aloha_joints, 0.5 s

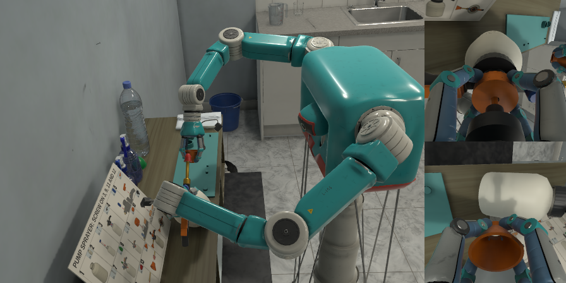R joints 88 46 -91 91 108 -48 17, 505 -73 211, 7 45 -89, 77 55 34, 20, tips 0 -15 123, 16 0 123, 0 18 123, -18 0 123. L joints 52 37 -36 72 -82 80 -21, 532 138 197, -7 -71 -70, 64 -57 51, 44, tips 0 28 122, 29 0 122, 0 -29 122, -29 0 122. Torso joints 572. Base. Camera 431 1061 981, 0 -85 -53, -100 5 -8
[0.907, 0.640, -0.628, 1.262, -1.431, 1.398, -0.366, 0.35, 0.000, 0.028, 0.122, 0.029, 0.000, 0.122, 0.000, -0.029, 0.122, -0.029, 0.000, 0.122, 1.535, 0.795, -1.586, 1.585, 1.884, -0.834, 0.289, 0.16, 0.000, -0.015, 0.123, 0.016, 0.000, 0.123, 0.000, 0.018, 0.123, -0.018, 0.000, 0.123, 0.572, 0.000, 0.000, 0.000]

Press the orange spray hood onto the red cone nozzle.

[0.907, 0.643, -0.624, 1.265, -1.425, 1.399, -0.365, 0.23, 0.000, -0.002, 0.104, -0.013, -0.001, 0.093, 0.005, 0.012, 0.097, 0.010, -0.001, 0.097, 1.539, 0.807, -1.401, 1.551, 2.058, -0.766, 0.202, 0.04, 0.000, 0.007, 0.109, -0.013, 0.000, 0.103, 0.000, -0.014, 0.101, 0.012, 0.000, 0.102, 0.570, 0.000, 0.000, 0.000]
